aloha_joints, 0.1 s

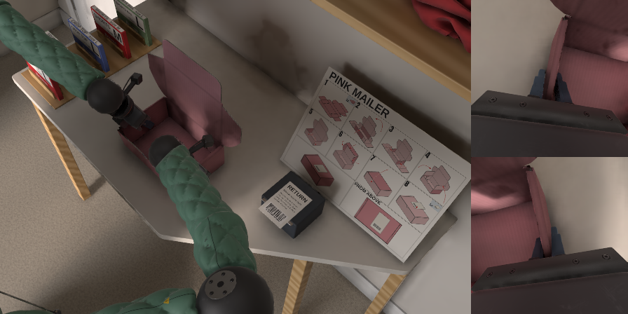R joints 117 33 -124 117 -107 58 -95, 754 -81 27, 44 3 -90, 7 -100 0, 9. L joints 110 45 -115 122 68 -69 86, 740 157 35, 46 2 -89, 6 -100 1, 20. Torso joints 444. Base. Camera 348 -704 1185, 36 43 -82, 76 -65 0
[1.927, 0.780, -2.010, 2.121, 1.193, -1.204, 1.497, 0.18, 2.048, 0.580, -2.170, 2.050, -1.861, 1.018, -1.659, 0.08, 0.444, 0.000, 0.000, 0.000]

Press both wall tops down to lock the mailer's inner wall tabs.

[1.914, 0.779, -2.014, 2.120, 1.178, -1.202, 1.503, 0.17, 2.040, 0.579, -2.176, 2.055, -1.894, 1.013, -1.638, 0.06, 0.443, 0.000, 0.000, 0.000]
